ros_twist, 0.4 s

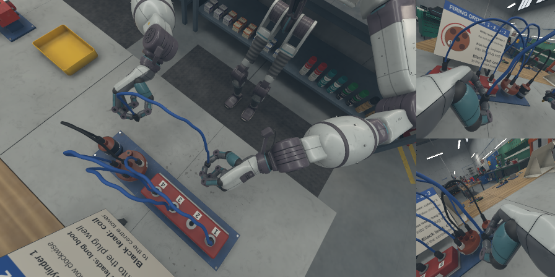R 912 -87 147, 52 62 -59, 76 -65 -1, 3, tips 24 41 133, 27 72 135, 9 56 78. L 873 184 123, 13 -78 -61, -99 -16 0, 6, tips 25 -39 133, 27 -75 135, 9 -56 78. Base. Camera 994 231 719, -31 -16 -94, -64 77 8

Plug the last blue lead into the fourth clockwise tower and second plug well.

right_twist: {linear: {x: 0.087, y: 0.049, z: 0.000}, angular: {x: 0.00, y: -0.02, z: -0.65}}
right_gripper: {position: 0.000}
right_thumb: {thumb_x: 0.000, thumb_y: 0.000, thumb_z: 0.000}
right_index: {index_x: 0.000, index_y: 0.000, index_z: 0.000}
right_middle: {middle_x: 0.000, middle_y: 0.000, middle_z: 0.000}
left_twist: {linear: {x: 0.052, y: 0.063, z: -0.021}, angular: {x: 0.02, y: 0.00, z: 0.15}}
left_gripper: {position: 0.000}
left_thumb: {thumb_x: 0.000, thumb_y: 0.000, thumb_z: 0.000}
left_index: {index_x: 0.000, index_y: 0.000, index_z: 0.000}
left_middle: {middle_x: 0.000, middle_y: 0.000, middle_z: 0.000}
cmd_vel: {linear: {x: 0.000, y: 0.000}, angular: {z: 0.000}}
